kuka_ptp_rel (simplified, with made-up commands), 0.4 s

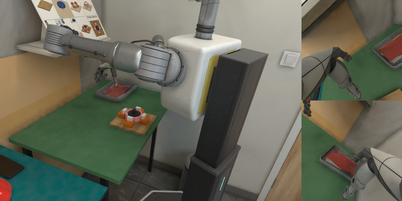R joints 30 49 -24 122 45 -82 29, 621 -265 207, 1 -1 -100, 93 37 1, 104, tips 9 -10 133, 26 112 135, 7 113 135, -11 43 71. L joints 86 39 -94 125 50 -95 131, 573 37 208, 1 -1 -100, -93 -37 0, 104, tips 9 10 133, 25 -112 135, 7 -112 135, -11 -43 71. Torso joints 762. Base. Camera -330 735 696, 56 -69 -46, -74 -67 10

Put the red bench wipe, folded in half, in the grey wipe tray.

R: PTP_REL {A1 -2.64, A2 1.68, A3 1.40, A4 8.18, A5 0.17, A6 -3.53, A7 4.26}
R: SET_index({index_x 0.1, index_y 1.0, index_z -0.1})
L: PTP_REL {A1 -0.70, A2 5.51, A3 0.34, A4 8.68, A5 -0.47, A6 -2.58, A7 2.04}
L: GRIP(103.6)
